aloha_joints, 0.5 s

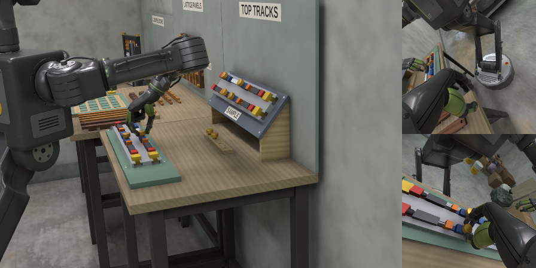R joints 101 40 -111 99 135 -70 -88, 383 -119 63, -1 0 -100, -68 74 0, 15, tips 9 33 123, 24 63 124, 6 64 125, -10 40 61, -21 40 55. L joints 87 62 -91 86 124 -97 -106, 403 320 66, 0 0 -100, 66 75 0, 30, tips 15 -24 124, 24 -69 125, 6 -70 125, -10 -40 66, -21 -39 60. Torso joints 383. Base. Camera -781 -1276 516, 75 59 -28, 60 -79 -6
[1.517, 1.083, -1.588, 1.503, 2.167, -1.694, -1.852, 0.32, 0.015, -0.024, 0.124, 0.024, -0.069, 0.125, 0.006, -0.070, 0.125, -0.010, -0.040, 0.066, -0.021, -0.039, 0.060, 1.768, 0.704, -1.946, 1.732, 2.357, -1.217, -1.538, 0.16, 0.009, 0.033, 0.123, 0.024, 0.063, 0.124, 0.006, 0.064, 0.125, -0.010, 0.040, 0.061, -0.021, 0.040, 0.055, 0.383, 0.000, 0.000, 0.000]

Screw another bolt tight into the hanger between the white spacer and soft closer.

[1.517, 1.082, -1.588, 1.502, 2.167, -1.695, -1.852, 0.32, 0.015, -0.024, 0.124, 0.024, -0.069, 0.125, 0.006, -0.070, 0.125, -0.010, -0.040, 0.066, -0.021, -0.039, 0.060, 1.901, 0.866, -2.097, 1.975, 2.198, -0.768, -0.926, 0.00, 0.021, 0.063, 0.110, 0.022, 0.052, 0.120, 0.005, 0.048, 0.117, -0.010, 0.041, 0.057, -0.021, 0.041, 0.052, 0.383, 0.000, 0.000, 0.000]
